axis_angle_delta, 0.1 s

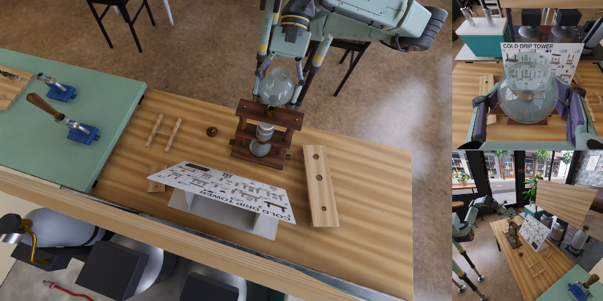R 655 -14 381, 75 1 -66, 1 -100 0, 86. Base. Camera 1025 -12 843, -36 -15 -92, -31 95 -3

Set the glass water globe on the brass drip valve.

position: 0.1 0.0 -1.2; gripper: 7.6
base: 0.0 0.0 0.0
